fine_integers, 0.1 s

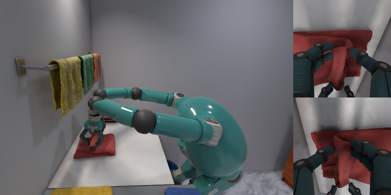R 670 -48 850, 13 4 -99, -99 -10 -13, 34, tips 0 -26 145, 12 25 146, -12 25 147. L 661 91 853, 13 -5 -99, 99 8 13, 35, tips 0 26 146, 12 -25 147, -12 -26 147. Base. Camera 474 868 1356, -11 -95 -29, -99 10 6
66968,-4828,85038,-22392,20282,-972,3407,0,-2616,14504,1151,2514,14635,-1152,2488,14652,66145,9080,85301,20410,22128,800,3471,0,2641,14555,1151,-2524,14661,-1152,-2555,14658,0,0,0

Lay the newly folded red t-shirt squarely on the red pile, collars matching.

67116,-4877,86247,-22061,20125,-1638,3436,0,-2604,14506,1151,2507,14628,-1151,2477,14658,66281,9268,86509,20188,21852,1364,3454,0,2636,14561,1151,-2600,14630,-1151,-2543,14665,-3,-6,0
